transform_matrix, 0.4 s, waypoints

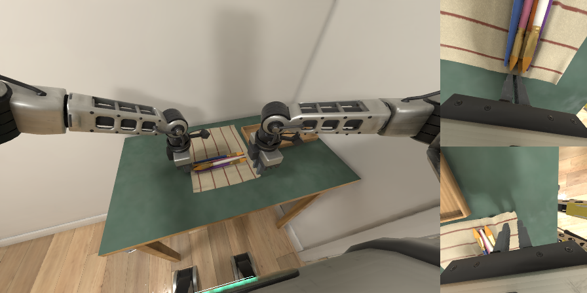R 364 -200 54, 0 0 -100, -100 -6 0, 17. L 440 41 18, 0 0 -100, -100 -6 0, 6. Base. Head -12 48. Camera 117 -16 474, 65 -14 -74, -21 -98 0
right matrix: 0.058 -0.998 -0.003 0.364 -0.998 -0.058 0.000 -0.200 0.000 0.003 -1.000 0.054; gripper: 0.017
left matrix: 0.061 -0.998 -0.002 0.440 -0.998 -0.061 0.001 0.041 -0.001 0.002 -1.000 0.018; gripper: 0.006
base: 0.000 0.000 0.000
head: -0.209 0.839

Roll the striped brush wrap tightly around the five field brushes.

left matrix: 0.062 -0.998 -0.002 0.441 -0.998 -0.062 0.002 0.028 -0.002 0.002 -1.000 0.018; gripper: 0.008
